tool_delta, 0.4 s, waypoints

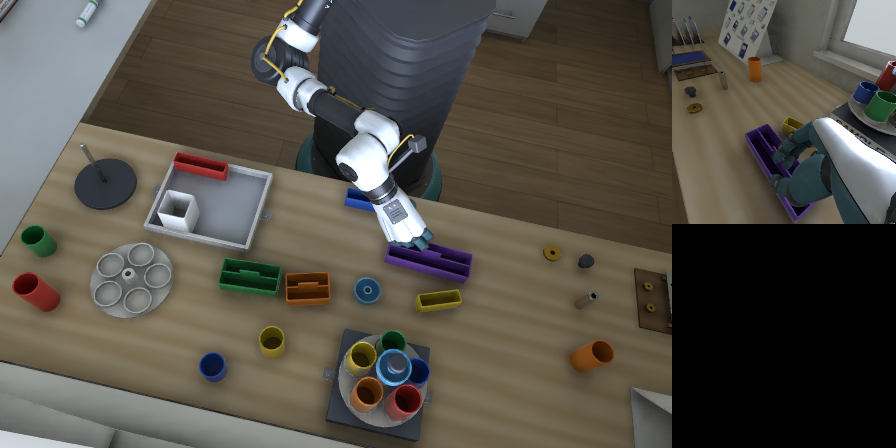R 251 886 463, 48 85 19, 37 0 -93, 14, tips 15 32 124, 23 61 125, 6 61 125, -10 40 66, -21 39 60. Base. Camera 1737, 7 88 47, 100 -8 0

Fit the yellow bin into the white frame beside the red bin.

R479649508485499526501t500500500i500500500m500500500r500500500l500500500 B500500500
